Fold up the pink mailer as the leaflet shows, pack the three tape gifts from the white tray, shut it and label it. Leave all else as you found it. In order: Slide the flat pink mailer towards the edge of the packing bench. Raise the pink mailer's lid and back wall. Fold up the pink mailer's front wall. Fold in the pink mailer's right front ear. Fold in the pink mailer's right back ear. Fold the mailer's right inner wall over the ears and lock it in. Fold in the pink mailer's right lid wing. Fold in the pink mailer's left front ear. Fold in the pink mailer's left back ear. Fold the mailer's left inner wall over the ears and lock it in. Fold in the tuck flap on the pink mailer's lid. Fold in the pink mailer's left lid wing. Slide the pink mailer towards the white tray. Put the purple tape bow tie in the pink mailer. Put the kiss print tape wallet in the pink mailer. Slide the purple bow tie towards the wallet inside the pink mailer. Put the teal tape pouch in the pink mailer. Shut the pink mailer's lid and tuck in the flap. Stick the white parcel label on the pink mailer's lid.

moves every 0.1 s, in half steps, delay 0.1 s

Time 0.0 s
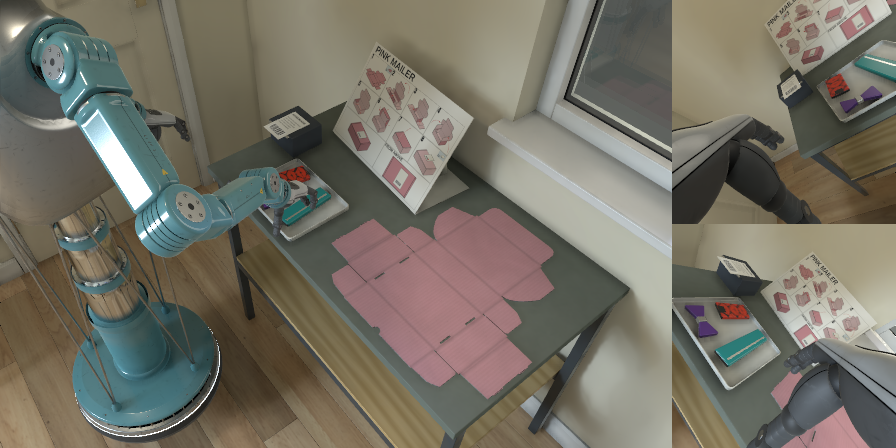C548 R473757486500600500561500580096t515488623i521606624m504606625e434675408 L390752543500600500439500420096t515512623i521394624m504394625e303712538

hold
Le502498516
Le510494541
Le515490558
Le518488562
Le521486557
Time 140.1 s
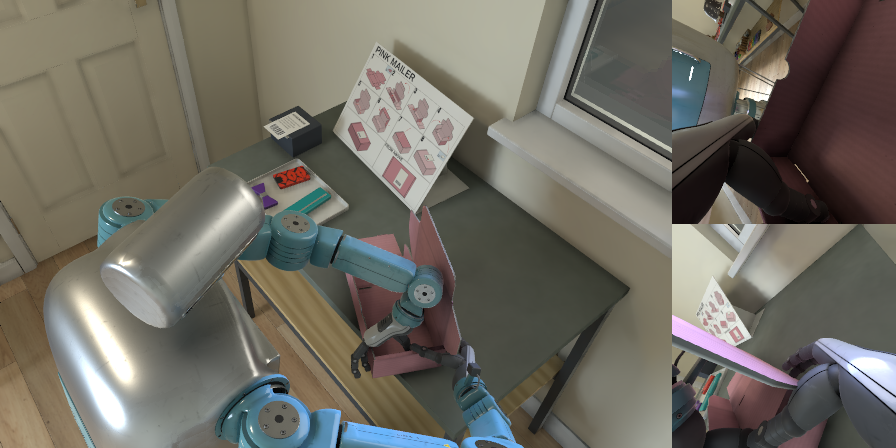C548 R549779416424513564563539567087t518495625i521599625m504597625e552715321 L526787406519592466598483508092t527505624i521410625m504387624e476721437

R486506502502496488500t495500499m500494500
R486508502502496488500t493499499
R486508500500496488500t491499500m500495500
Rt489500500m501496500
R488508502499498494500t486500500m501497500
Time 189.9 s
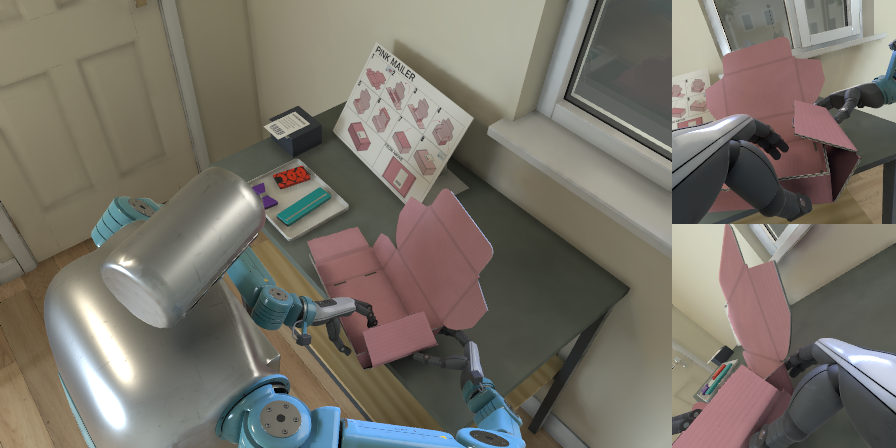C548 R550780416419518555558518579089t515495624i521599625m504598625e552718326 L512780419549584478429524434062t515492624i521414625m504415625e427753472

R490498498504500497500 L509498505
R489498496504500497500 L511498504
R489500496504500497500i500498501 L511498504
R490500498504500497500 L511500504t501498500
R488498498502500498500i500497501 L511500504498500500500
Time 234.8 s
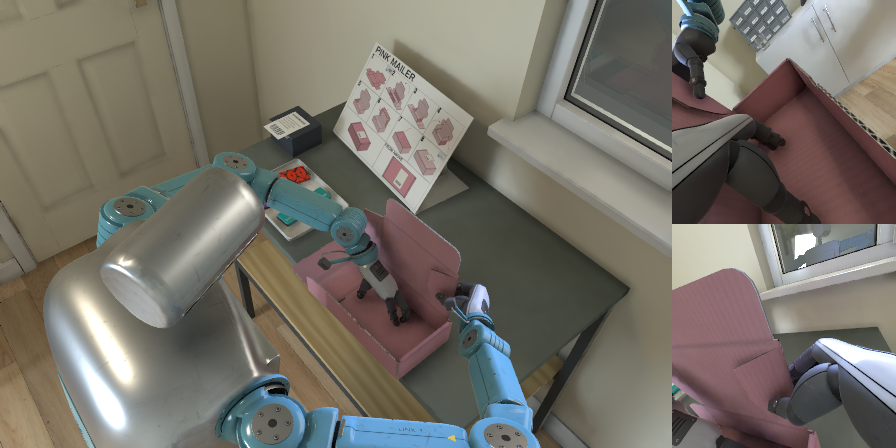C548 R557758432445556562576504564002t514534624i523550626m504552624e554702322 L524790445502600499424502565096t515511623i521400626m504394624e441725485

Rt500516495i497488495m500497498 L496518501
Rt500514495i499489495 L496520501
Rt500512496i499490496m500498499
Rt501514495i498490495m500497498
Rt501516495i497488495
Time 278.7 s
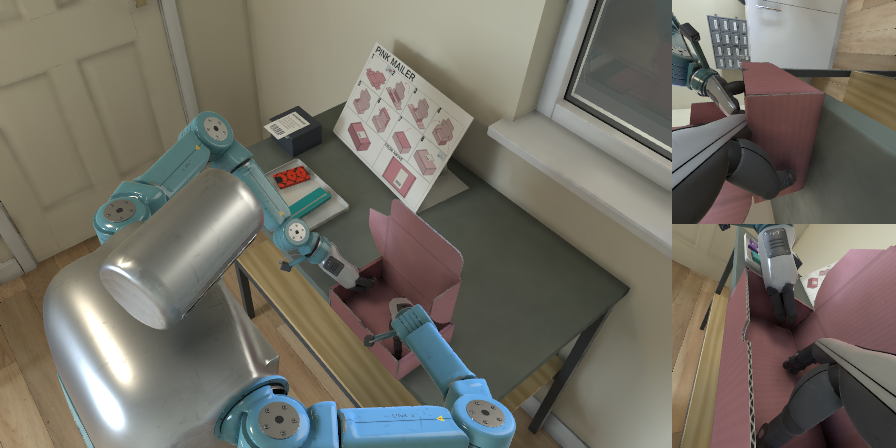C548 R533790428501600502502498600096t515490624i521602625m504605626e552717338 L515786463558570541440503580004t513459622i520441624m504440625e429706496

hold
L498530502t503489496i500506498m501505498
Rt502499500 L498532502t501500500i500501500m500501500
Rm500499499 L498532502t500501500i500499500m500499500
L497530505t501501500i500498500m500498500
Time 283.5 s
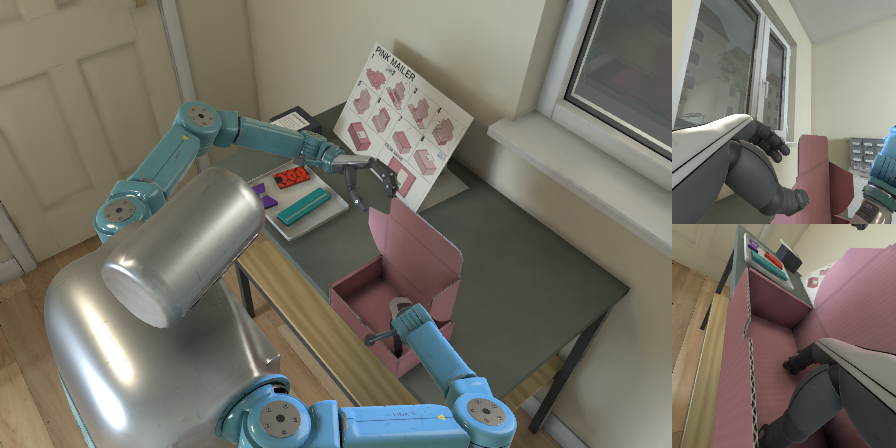C548 R533790428501600502502498600094t516495624i521602625m504604625e552716338 L522733477538540417420559492050t515486624i521421625m504420625e424701498

L539502451
L532500459
L518500473505498493500e514500496
L507502491510498486500
L500502498514500484500
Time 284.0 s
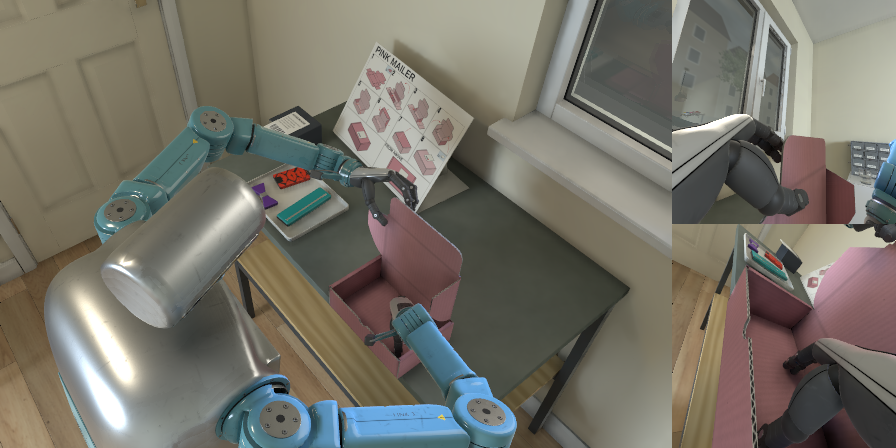C548 R533790428501600502502498600094t516495624i521602625m505604625e552716338 L531733466539539417421560491050t515486624i521421625m504421625e430703496

Rt499500500m499500500 L498504500513500482500
L500502500513500482500
L500502500513500482500
L500502498513500482500
L500502498513500482500
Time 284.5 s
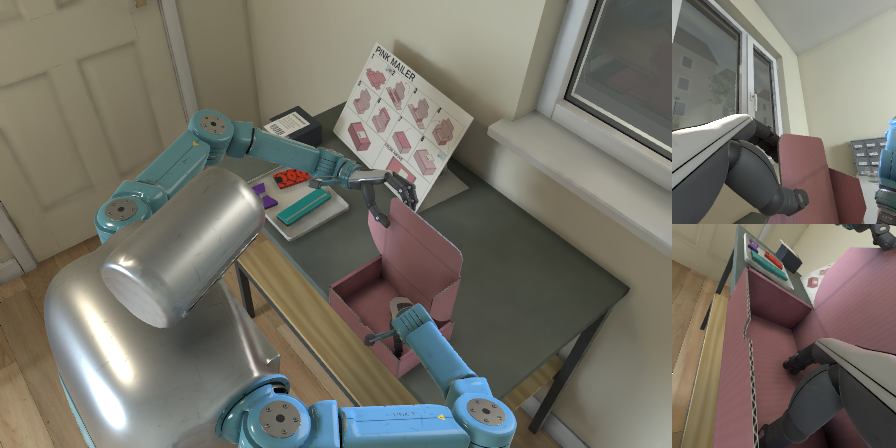C548 R533790428501600502502498600094t516495624i521602625m504604625e552716338 L531733466546542422430572498050t515486624i521421625m504421625e430705495

L498502498516500483500
L498502498518500483500
L497500496521498481500
L495498493525496480500
Rt501501500 L493498491527496478500
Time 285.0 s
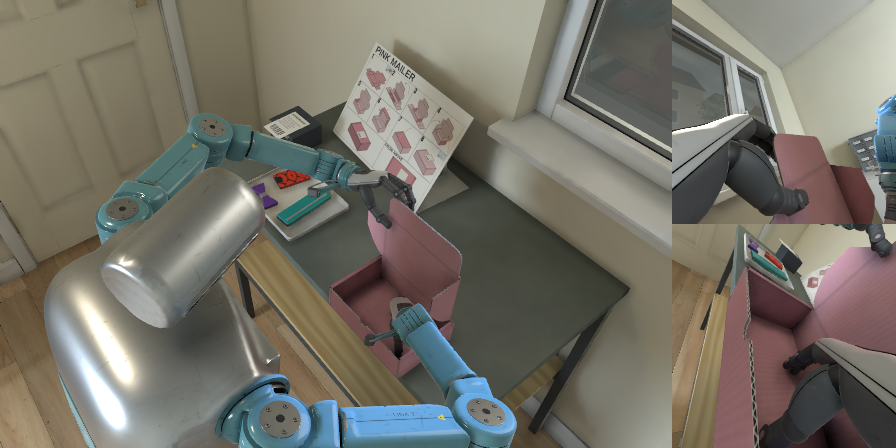C548 R533790428501600502502498600094t515494624i521602625m504604625e552716338 L531734466554546429445583511050t515486624i521421625m504421625e429707496

L493498491527498478500
L493498491529498477500t500500501
L492498489529498475500
L493500491529498475500t498499500i501500500
Rt501500500 L493502493529498475500t496498500e488500504
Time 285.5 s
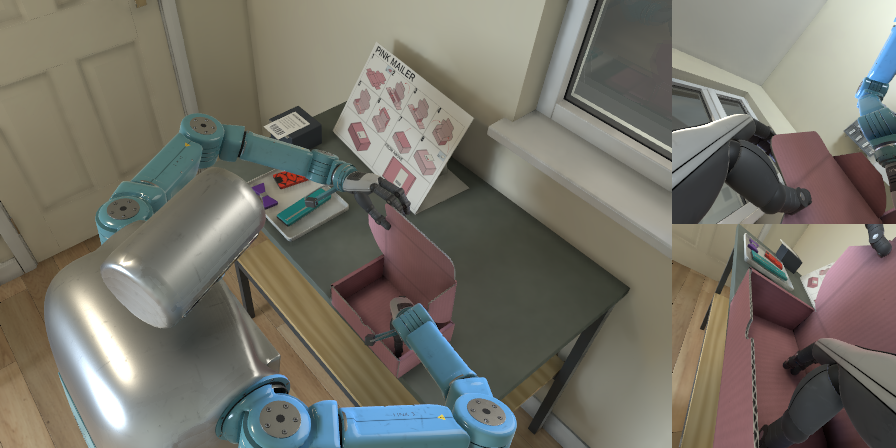C548 R533790428501600502502498600093t516495624i521602625m504604625e552716338 L529733463566549443462587532051t518487625i520421625m504421625e424708497

Rm501499501 L493504491528498473500t494499499
L493506491528500473500t493499499
Rm501499500 L493506493531500475500t491499499
L493508493531502475500t490500500
L493512491530502473500t490500500i502500500
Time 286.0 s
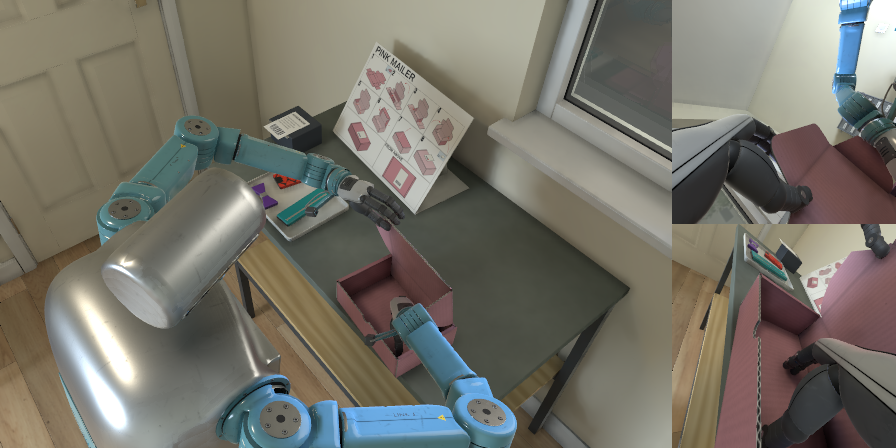C548 R533790428501600502502498600093t516495624i521602625m504604626e552716338 L528734462578545456481583553049t520485624i520421625m504421625e421710497

L493514493530502473500t490501500
L493514493528502473500
Rm500501500 L495518493529502475500t491502499
L495520495525500478500t491503499
Rt503499500 L497522496519500481500t492504499
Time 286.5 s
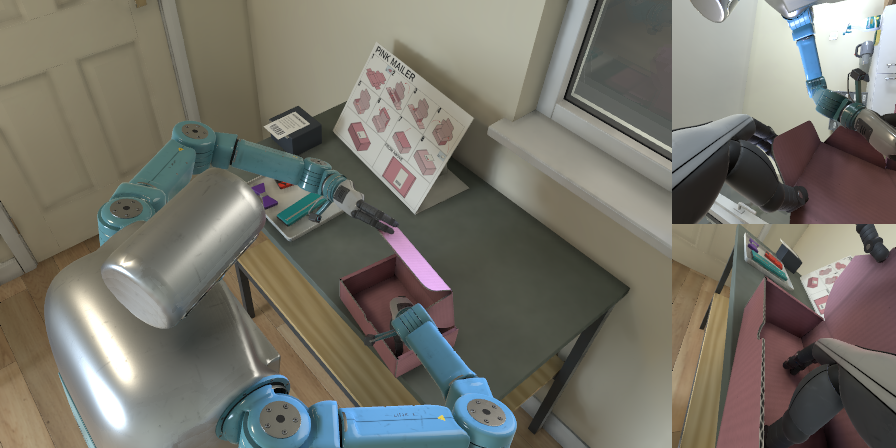C548 R533790428501600502502498600093t515495624i521602625m505603625e552716338 L526737460587536466500569573047t515483624i521420625m504421625e419713497

L497528496512498488500t494505500i502501501
L497534494507494495500t495506500
L497526496t498507500
Rt503500500 L500514498t500505500i502503500
Lt502503500
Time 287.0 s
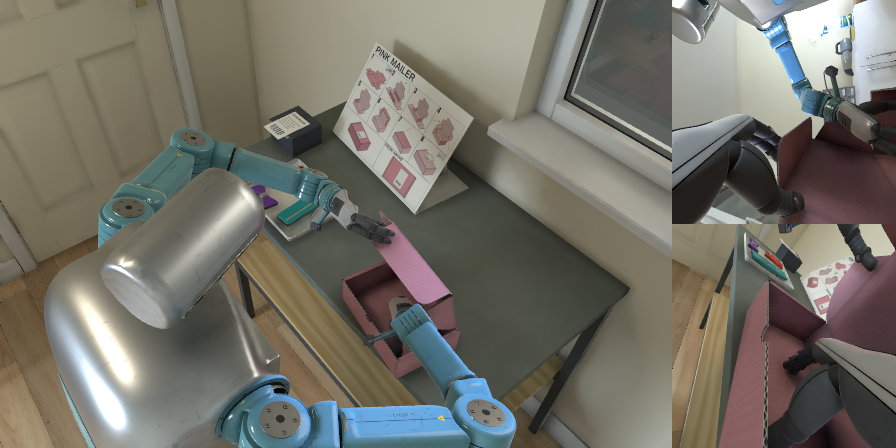C548 R533790428501600502502498600094t515494623i521602625m505604625e552717338 L525742459591530472505561579052t509486624i521418626m504421625e418718497

Lt505496500i500501499m500501500
Lt505491500i500504499m500502500
Lt505486499i499507499m500504499
Rt502501500m499500500 Lt503490499i500507499
Lt501505500i501503500m500498500
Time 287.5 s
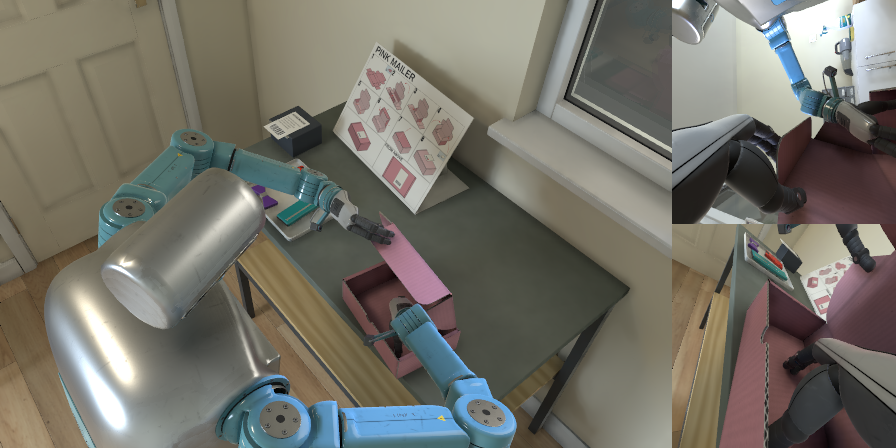C548 R533790428501600502502498600095t516494623i521602625m505604625e552717338 L525742459591530472505561579046t514481624i521418625m504422625e418718496

Lt500509501i501503501
Li501503501
Li502505500
Rm501500500
Li502506500
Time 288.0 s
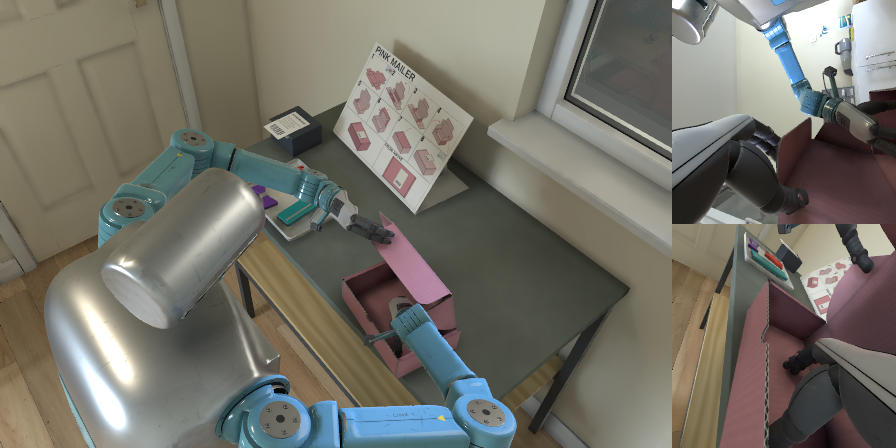C548 R533790428501600502502498600094t516494623i521602625m504604625e552717338 L525742459591530472505561579051t515485624i520418626m504421625e418718496

Rt501500500
Li501506500
hold
Li501506499
hold
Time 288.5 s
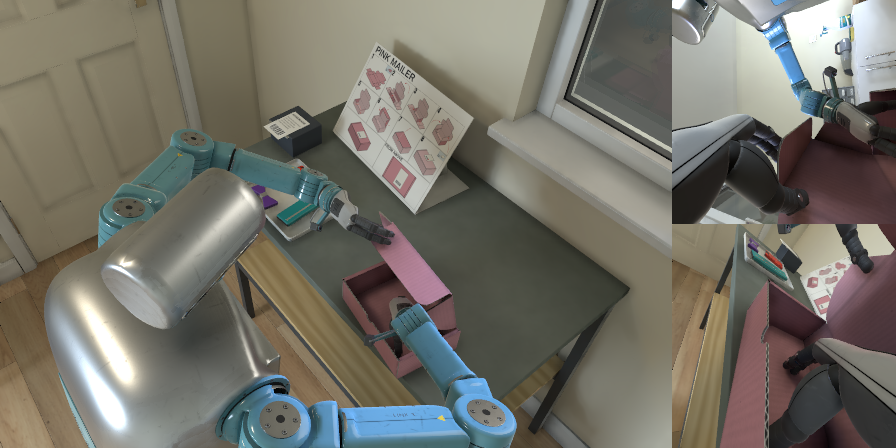C548 R533790428501600502502498600094t516494623i521602625m504604625e552717338 L525742459591530472505561579051t515486624i521419626m504421625e418718496

Li501506499
hold
Rt500501500
hold
hold
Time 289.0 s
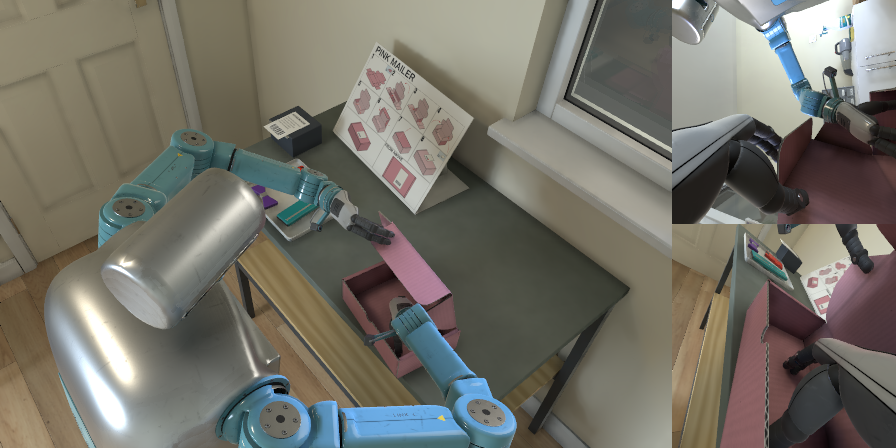C548 R533790428501600502502498600094t516494623i521602625m505604625e552717338 L525742459591530472505561579050t515486624i521420625m504421625e418718496

hold
Rm499500500
hold
Li500506500
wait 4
Rm500499500
hold
Li500505500
hold
hold
Rm501500500
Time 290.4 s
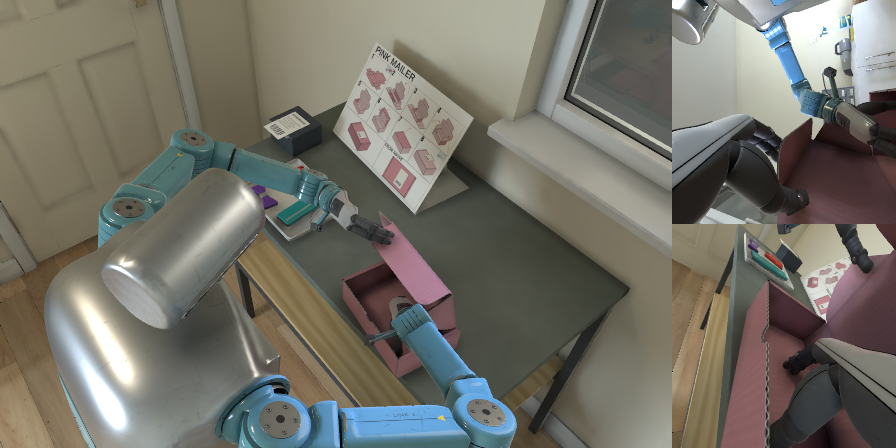C548 R533790428501600502502498600093t516495623i521602625m505604625e552717338 L525742459591530471505561579050t515486624i521421625m504421625e418718496

hold
Li501505499
hold
L502506502
Li501505500
Rm499500500
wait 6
Li501504499
hold
hold
Rm501501501
hold
hold
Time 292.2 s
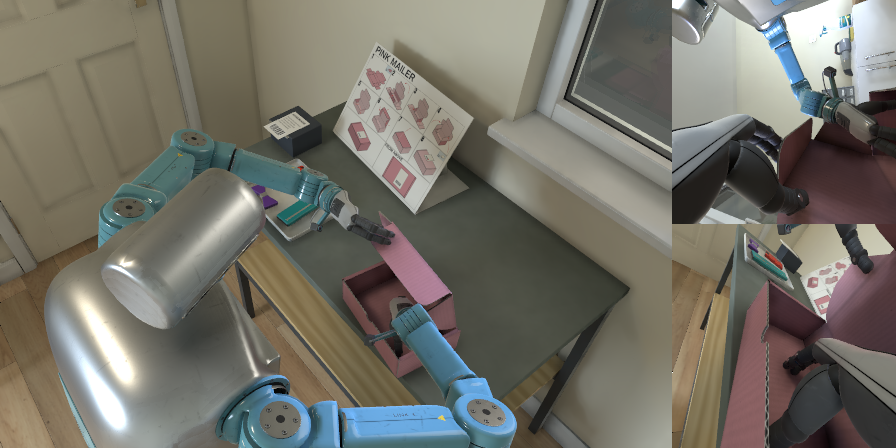C548 R533790428501600502502498600093t516495623i521602625m504604625e552717338 L525742459591530472505561579050t515486624i521421625m504421625e418718496

Rm500501500
Li501504500
hold
Rt501500500
hold
Rm500500499 Li500505500
Li500505501
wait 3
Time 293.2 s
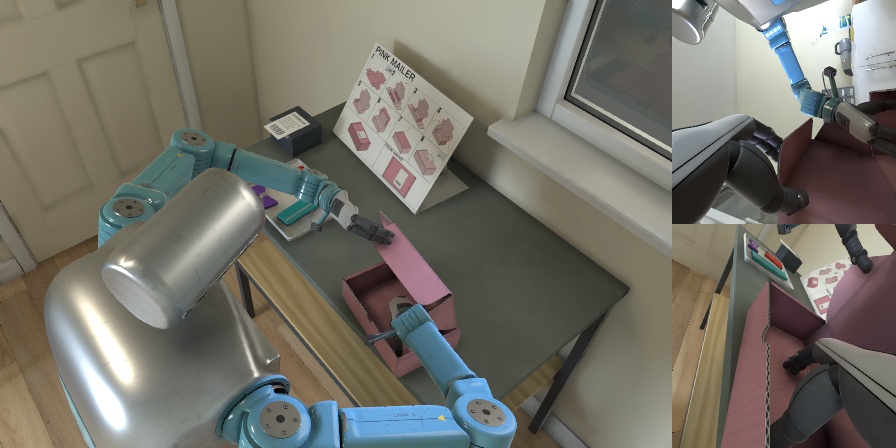C548 R533790428501600502502498600094t516495623i521602625m504604625e552717338 L525742459591530472505561579050t515486624i521421626m504421625e418718496

hold
Li501504499
hold
hold
hold
hold
Li500503499
hold
hold
hold
Rt501500500
hold
Li501504500
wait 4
Li501504500
hold
hold
hold
Rt502500500
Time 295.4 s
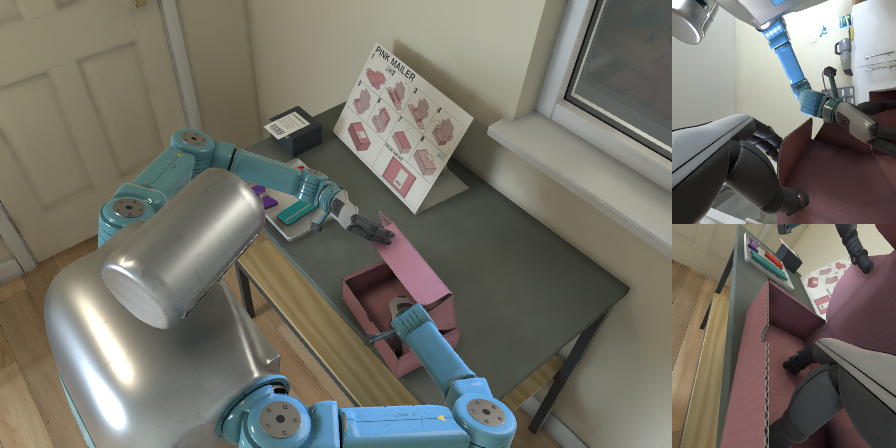C548 R533790428501600502502498600094t517495623i521602625m504604625e552717338 L525742459591530472505561579050t515486624i521421625m504421625e418718496

Li500504500
hold
hold
hold
hold
Rt501500500 Li501504500
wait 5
Li501504500
hold
hold
hold
hold
Rt501500500
Rt501500500
Rt501500500
Rt501500500
Rt501500500
Rt500500501
Rt500501500
Rt500501500
hold
hold
